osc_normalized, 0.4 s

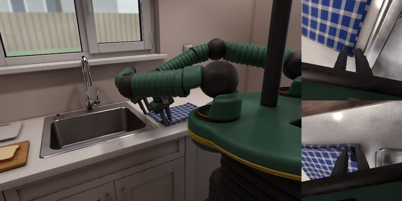R 441 154 942, 19 -37 -91, -5 92 -38, 20. L 631 182 938, 8 -38 -92, -5 92 -38, 20. Base. Camera -345 606 1339, 87 -40 -30, -43 -90 -5

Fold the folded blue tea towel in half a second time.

[-0.005, 0.145, 0.313, 0.278, 0.012, 0.000, 0.34, -0.009, 0.140, 0.314, 0.281, 0.012, 0.008, 0.33, 0.000, 0.000, 0.000]
